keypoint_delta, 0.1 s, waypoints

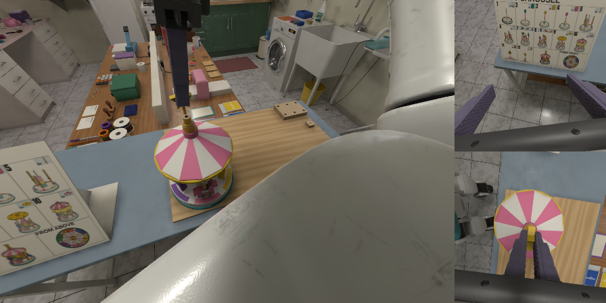R -87 161 262, -13 99 -4, -31 0 95, 11. L -433 146 -199, -39 76 51, 80 0 60, 128. Base. Head -37 52. Camera 497, 0 78 62, 100 0 0

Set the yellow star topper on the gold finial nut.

R502506502496500510503500489 L500500499500500500500500500 B500500500 E501500
